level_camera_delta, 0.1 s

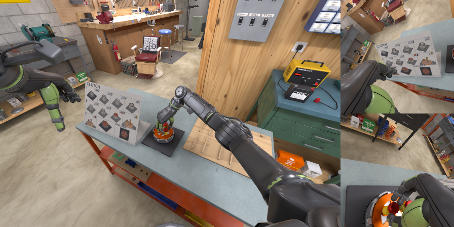R -23 543 466, 0 100 0, -90 0 -45, 24, tips 15 28 124, 23 67 126, 6 66 125, -10 40 66, -22 39 59. L -277 231 263, 1 100 0, 22 0 -97, 96, tips 15 12 123, 21 -106 124, 4 -106 125, -13 -107 122, -28 -104 102. Base. Camera 657, 0 67 74, 100 0 0

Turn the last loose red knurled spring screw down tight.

R500500500500500500493t500505500i500494500m500495500r500500500l500500500 L500500500
